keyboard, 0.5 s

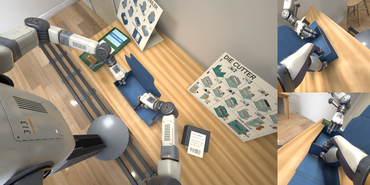R -39 760 172, -38 93 2, -62 -27 74, 0, tips 18 43 122, 27 53 126, 6 55 126, -10 43 56, -22 42 50. L -174 754 331, 0 100 1, -62 -1 79, 5, tips 15 -38 123, 23 -58 124, 6 -59 123, -10 -42 61, -21 -40 55. Base. Camera 798, -6 95 31, 100 7 0

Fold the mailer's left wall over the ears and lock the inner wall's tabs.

L> x5 thumb 1 -14 -8 index -1 9 -3 middle -1 8 -2 ring 0 -1 -2 little -1 0 -2
